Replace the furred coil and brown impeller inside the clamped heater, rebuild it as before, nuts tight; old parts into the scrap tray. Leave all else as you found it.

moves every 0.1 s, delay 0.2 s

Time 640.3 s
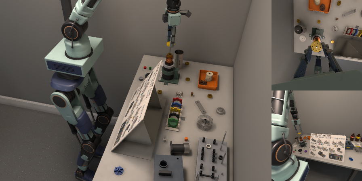C541 R548712592500600500518500402042e476603562

hold
R501505501
R499505502
hold
R498505503
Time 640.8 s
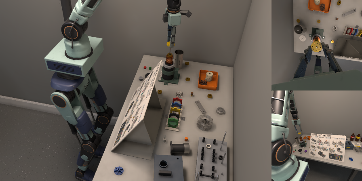C541 R548712592500600500518500402042e476603562

hold
hold
R500505501
R500505499
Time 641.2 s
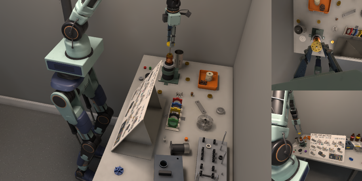C541 R548712592501600499518499402042e476602563

R501505498
hold
R501505498
hold
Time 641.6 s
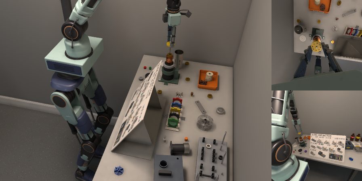C541 R548712592500600500518500402042e476602562

hold
R500505500
R500505502
R499505503
R499505504
hold
